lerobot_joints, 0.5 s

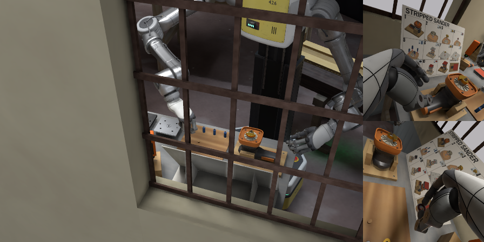R joints 60 42 -64 97 79 -47 -13, 664 -38 135, 3 8 -100, 29 95 9, 5, tips 17 36 122, 18 66 123, 7 48 70, -11 45 62. L joints -8 31 19 122 77 -69 28, 494 344 147, 7 -82 -57, -100 -8 0, 27, tips 15 -29 134, 24 -72 136, 6 -72 135, -11 -73 131. Torso joints 812. Base. Camera 1701 728 1358, -59 -45 -67, -58 81 -4
{"right_j1.pos": 59.7, "right_j2.pos": 42.2, "right_j3.pos": -64.5, "right_j4.pos": 97.1, "right_j5.pos": 79.5, "right_j6.pos": -46.7, "right_j7.pos": -12.9, "right_grip.pos": 5, "right_thumb_x.pos": 17.3, "right_thumb_y.pos": 35.9, "right_thumb_z.pos": 122.2, "right_index_x.pos": 18.5, "right_index_y.pos": 66.4, "right_index_z.pos": 123.4, "right_middle_x.pos": 6.8, "right_middle_y.pos": 48.0, "right_middle_z.pos": 69.6, "right_ring_x.pos": -10.6, "right_ring_y.pos": 45.3, "right_ring_z.pos": 62.3, "left_j1.pos": -7.6, "left_j2.pos": 30.8, "left_j3.pos": 18.8, "left_j4.pos": 122.3, "left_j5.pos": 76.9, "left_j6.pos": -69.5, "left_j7.pos": 28.4, "left_grip.pos": 26, "left_thumb_x.pos": 15.1, "left_thumb_y.pos": -29.3, "left_thumb_z.pos": 134.1, "left_index_x.pos": 24.4, "left_index_y.pos": -72.0, "left_index_z.pos": 135.7, "left_middle_x.pos": 6.4, "left_middle_y.pos": -72.1, "left_middle_z.pos": 135.1, "left_ring_x.pos": -11.2, "left_ring_y.pos": -73.1, "left_ring_z.pos": 131.3, "t1.pos": 811.8, "forward.pos": 0.0, "left.pos": 0.0, "turn_left.pos": 0.0}

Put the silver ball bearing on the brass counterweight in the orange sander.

{"right_j1.pos": 56.2, "right_j2.pos": 36.9, "right_j3.pos": -63.6, "right_j4.pos": 109.6, "right_j5.pos": 48.4, "right_j6.pos": -52.9, "right_j7.pos": 26.4, "right_grip.pos": 0, "right_thumb_x.pos": 17.3, "right_thumb_y.pos": 40.0, "right_thumb_z.pos": 121.1, "right_index_x.pos": 19.3, "right_index_y.pos": 62.0, "right_index_z.pos": 121.4, "right_middle_x.pos": 6.8, "right_middle_y.pos": 47.5, "right_middle_z.pos": 70.0, "right_ring_x.pos": -10.6, "right_ring_y.pos": 45.4, "right_ring_z.pos": 62.3, "left_j1.pos": -7.6, "left_j2.pos": 30.8, "left_j3.pos": 18.8, "left_j4.pos": 122.3, "left_j5.pos": 76.8, "left_j6.pos": -69.5, "left_j7.pos": 28.4, "left_grip.pos": 26, "left_thumb_x.pos": 15.0, "left_thumb_y.pos": -29.3, "left_thumb_z.pos": 134.0, "left_index_x.pos": 24.4, "left_index_y.pos": -72.5, "left_index_z.pos": 135.3, "left_middle_x.pos": 6.4, "left_middle_y.pos": -72.4, "left_middle_z.pos": 134.9, "left_ring_x.pos": -11.2, "left_ring_y.pos": -73.0, "left_ring_z.pos": 131.3, "t1.pos": 811.8, "forward.pos": 0.0, "left.pos": -0.1, "turn_left.pos": 0.0}
